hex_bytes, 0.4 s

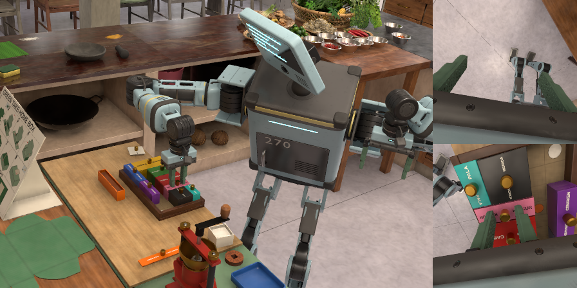R -38 997 1530, 1 100 0, -83 1 -56, 30. L 560 772 1336, -1 100 -1, -94 0 33, 110. Base. Camera 1875, 5 48 88, 100 -9 0

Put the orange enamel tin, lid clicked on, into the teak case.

8047FB75B7F57FE7FFB94800800800800800800000800800800
